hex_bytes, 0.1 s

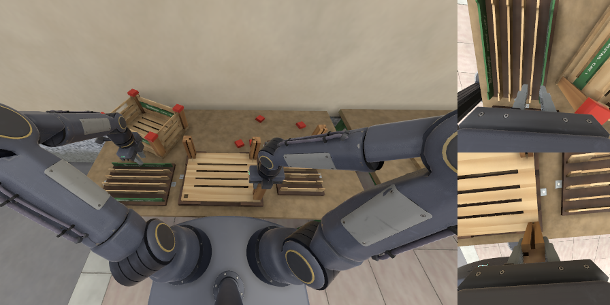R 125 587 239, 0 100 0, 100 0 -2, 36. L -392 615 377, 0 100 0, 2 0 100, 24. Base. Camera 746, 0 83 56, 100 0 0

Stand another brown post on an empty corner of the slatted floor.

7FF7FD81180E80D800C8F800800800800800800C7A800800800
